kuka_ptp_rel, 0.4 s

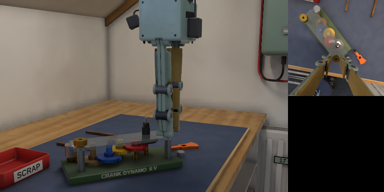R joints 12 45 100 0 34 165, 809 -164 102, 0 0 -100, 6 -100 0, 31. Torso joints 153. Camera 570 426 259, 44 -88 -16, -89 -45 0

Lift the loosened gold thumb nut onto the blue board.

PTP_REL {A1 0.01, A2 0.02, A3 -0.04, A4 0.05, A5 0.01, A6 0.24}
GRIP(14.4)
